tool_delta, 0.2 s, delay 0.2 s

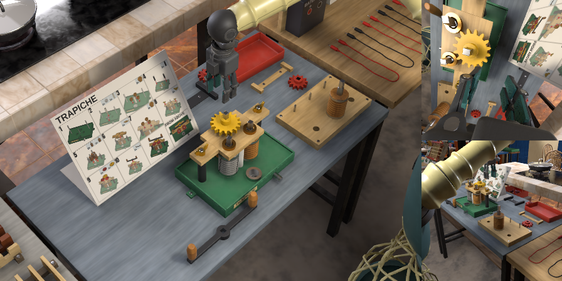R 31 1190 1240, -1 100 0, -70 -1 71, 52. Base. Camera 1407, 0 75 66, 100 0 0

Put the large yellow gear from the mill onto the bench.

R542444509501500500500 B500500500
